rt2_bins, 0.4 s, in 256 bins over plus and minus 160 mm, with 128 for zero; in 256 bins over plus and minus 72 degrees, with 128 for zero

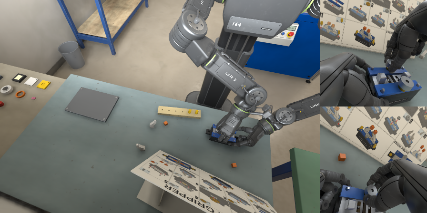R 535 -2 60, -2 1 -100, 92 -40 -2, 14, tips 13 26 104, 20 53 105, 4 52 104, -9 36 47, -18 35 43. L 511 34 30, 0 -85 -53, -100 0 0, 35, tips 13 -7 104, 13 -73 105, 5 -37 52, -8 -36 47, -18 -36 43. Base. Camera 855 -162 677, -52 -17 -84, -30 95 -1

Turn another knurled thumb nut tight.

0 128 128 128 128 127 91 215 126 115 132 129 134 129 128 133 129 128 128 128 128 128 128 128 129 128 128 128 128 192 128 128 128 128 128 128 128 128 128 128 128 128 128 128 128 128 128 128
